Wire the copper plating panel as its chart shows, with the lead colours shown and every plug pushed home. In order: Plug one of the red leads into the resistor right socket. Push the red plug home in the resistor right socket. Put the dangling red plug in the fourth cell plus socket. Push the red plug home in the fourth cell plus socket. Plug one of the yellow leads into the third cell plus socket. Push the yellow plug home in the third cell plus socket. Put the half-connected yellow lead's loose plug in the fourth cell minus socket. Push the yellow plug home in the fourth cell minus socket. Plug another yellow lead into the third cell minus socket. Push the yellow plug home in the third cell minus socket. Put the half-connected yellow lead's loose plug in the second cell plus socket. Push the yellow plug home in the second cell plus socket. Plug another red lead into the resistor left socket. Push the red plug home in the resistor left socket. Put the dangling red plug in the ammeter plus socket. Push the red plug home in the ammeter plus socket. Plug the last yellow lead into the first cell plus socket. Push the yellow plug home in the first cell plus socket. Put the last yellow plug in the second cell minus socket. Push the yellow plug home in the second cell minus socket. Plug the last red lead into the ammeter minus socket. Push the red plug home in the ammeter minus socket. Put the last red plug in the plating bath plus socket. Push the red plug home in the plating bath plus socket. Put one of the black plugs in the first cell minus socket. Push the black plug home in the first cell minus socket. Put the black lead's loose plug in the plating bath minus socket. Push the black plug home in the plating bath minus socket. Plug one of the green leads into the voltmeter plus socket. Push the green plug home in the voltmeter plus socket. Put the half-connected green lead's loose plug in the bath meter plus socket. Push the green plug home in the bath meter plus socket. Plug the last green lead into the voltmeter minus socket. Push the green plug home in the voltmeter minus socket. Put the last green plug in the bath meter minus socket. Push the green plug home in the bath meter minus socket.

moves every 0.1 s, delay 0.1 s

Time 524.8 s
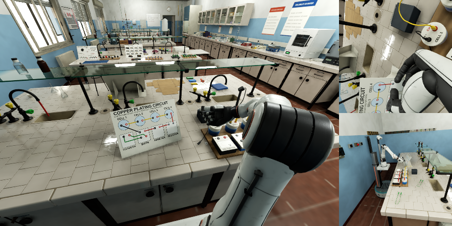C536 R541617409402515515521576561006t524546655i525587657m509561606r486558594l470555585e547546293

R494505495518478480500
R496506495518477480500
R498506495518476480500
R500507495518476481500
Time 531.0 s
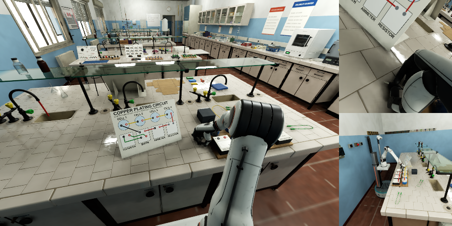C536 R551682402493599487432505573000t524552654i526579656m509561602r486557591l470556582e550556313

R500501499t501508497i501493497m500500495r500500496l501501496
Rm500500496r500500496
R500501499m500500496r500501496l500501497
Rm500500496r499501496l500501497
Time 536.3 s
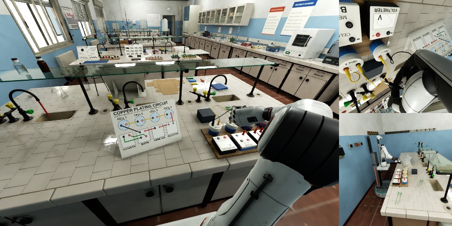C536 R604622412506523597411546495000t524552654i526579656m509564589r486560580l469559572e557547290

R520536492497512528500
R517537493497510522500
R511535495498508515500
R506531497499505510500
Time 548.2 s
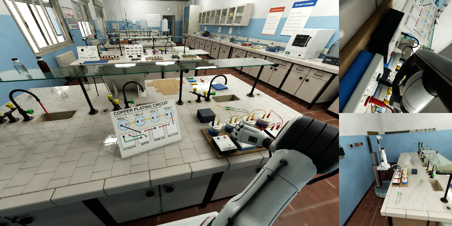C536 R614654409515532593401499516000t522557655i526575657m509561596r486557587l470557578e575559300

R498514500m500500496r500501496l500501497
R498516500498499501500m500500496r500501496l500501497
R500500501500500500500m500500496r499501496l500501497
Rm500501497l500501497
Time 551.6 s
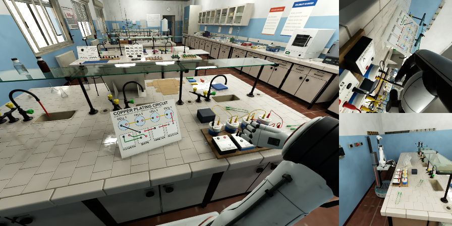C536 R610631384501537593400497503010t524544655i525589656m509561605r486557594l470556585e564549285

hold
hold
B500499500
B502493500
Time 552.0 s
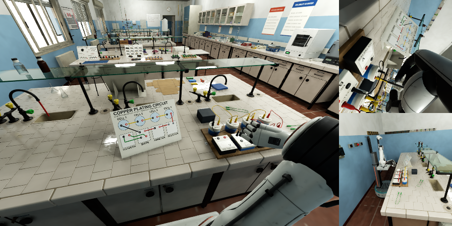C536 R610631384501536593400497502010t524544655i525589656m509561605r486557594l470556585e565549285

B504483500
B506472500
B508464500
B510455501
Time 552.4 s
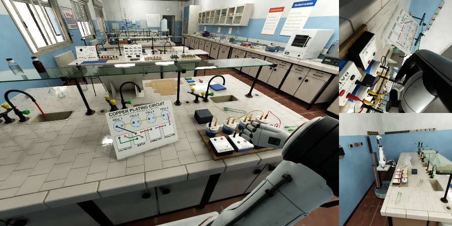C536 R610631384501536593400497503010t524544655i525589656m509561605r486557594l470556585e565549285

R501500501 B511449501
B513443500
B514439500
B515435501
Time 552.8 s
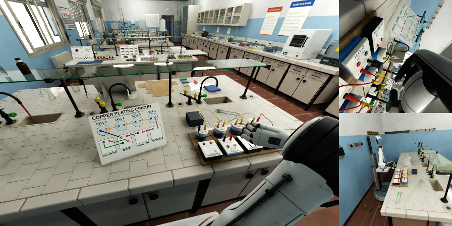C536 R610631384501536593400497503010t524544655i525589656m509561605r486557594l470556585e562549283

B515434501
B514434500
B514438500
B514440500
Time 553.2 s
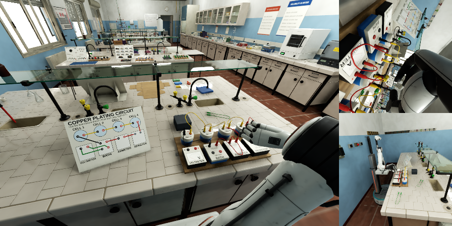C536 R610631384501536593400497502010t524544655i525589656m509561605r486557594l470556585e565549285

B512445500
B511451501
B509459501
B507468500
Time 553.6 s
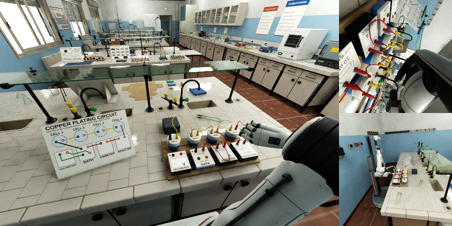C536 R610632384501536593400497502010t524544655i525589656m509561605r486557594l470556585e564549285

B505477500
B503487500
hold
hold
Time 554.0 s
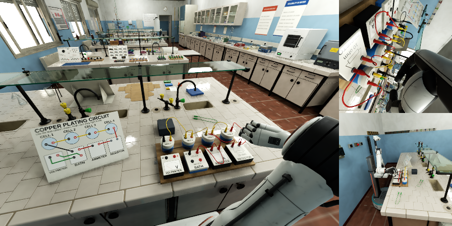C536 R610632384501536593400497502010t524544655i525589656m509561605r486557594l470556585e564549285

hold
hold
R497494506501496494500
R493487512502492488500
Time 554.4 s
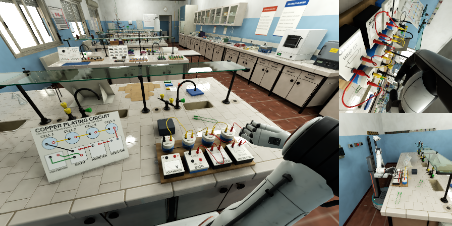C536 R609630386499535594400503498010t524544655i525589656m509561605r486557594l470556585e564549285

R491480518503489483500
R490477522504487480500
R488474525505484477500
R487473527505483475500
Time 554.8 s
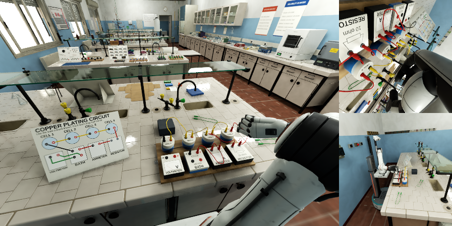C536 R604619396489530595409535478010t524544655i525589656m509561605r486557594l470556585e560548287

R487476529506482474500
R486482530508481473500
R487492530509481474500
R488500529509480475500
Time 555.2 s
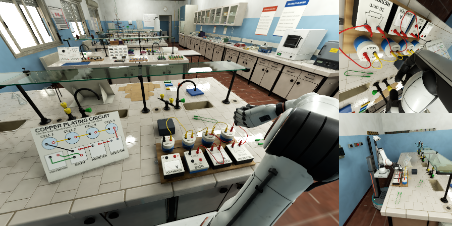C536 R598613408474527593435567463010t524544655i525589656m509561605r486557594l470556585e558548292

R488507529509479476500
R488510529509479476500
R488511530509479476500
R488510530509479477500
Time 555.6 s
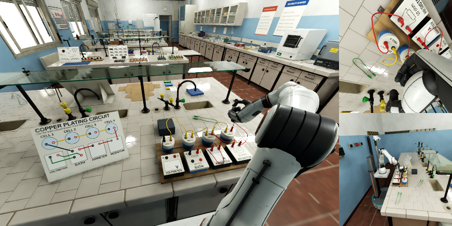C536 R592617421454528584478589459010t524544655i525589656m509561605r486557594l470556585e559552300

R488510529509478478500
R489510529509477478500
R488510530509477478500
R487510530508477478500
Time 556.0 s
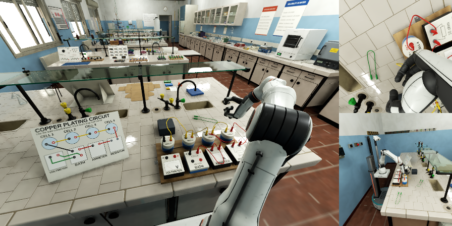C536 R585623435434537565528593475010t524544655i525589656m509561605r486557594l470556585e559557309

R487510530508477478500
R487509530509477478500
R486509530508476479500
R486509530508476479500
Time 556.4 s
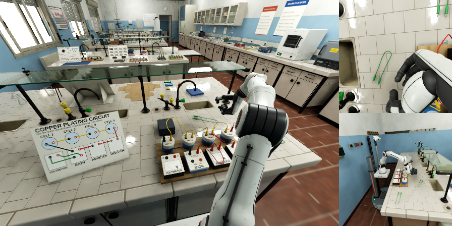C536 R580628446428552546558582499010t524544655i525589656m509561605r486557594l470556585e558563319

R486513530508477479500
R486516529508477480500
R486524529508477480500
R486532528508478481500
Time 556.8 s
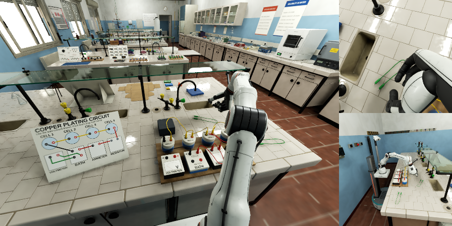C536 R573639460434572523574556537010t524544655i525589656m509561605r486557594l470556585e555571329

R485539526507479482500
R486542525507479482500
R486541524508480482500
R487539522508482484500
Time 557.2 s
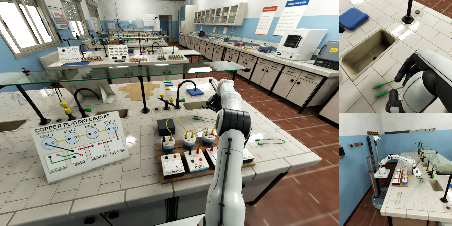C536 R568656469448584512570534563010t524544655i525589656m509561605r486557594l470556585e552579337

R489533518506485486500
R491528514505488488500
R493521510505491491500
R494516507504494494500
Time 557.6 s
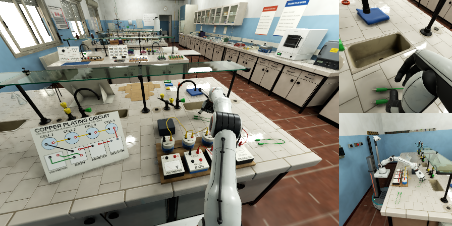C536 R564670476463592508558516580010t524544655i525589656m509561605r486557594l470556585e549585342

R498509504502497497500
R500503500
R501500498501501500500
hold
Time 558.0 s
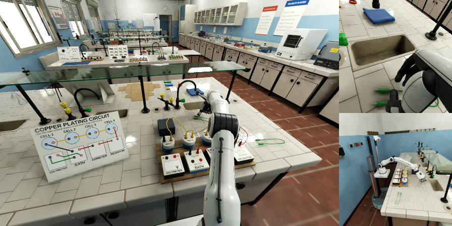C536 R564671477465593509557514581010t524544655i525589656m509561605r486557594l470556585e549586342

hold
R499499499
hold
R496503500
R489512502
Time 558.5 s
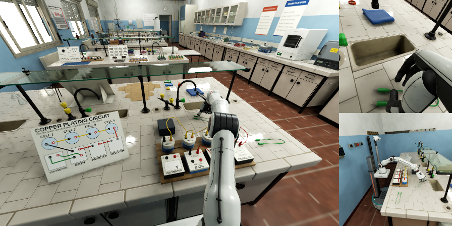C536 R564671477464593509558514581010t524544655i525589656m509561605r486557594l470556585e549586342

R485518504
R485519503500499500500
R489514502
R493510500
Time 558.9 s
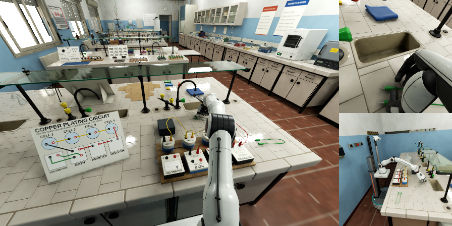C536 R558679478464593508557514581010t524544655i525589656m509561605r486557594l470556585e547590344

R496506500
hold
R498500499
hold
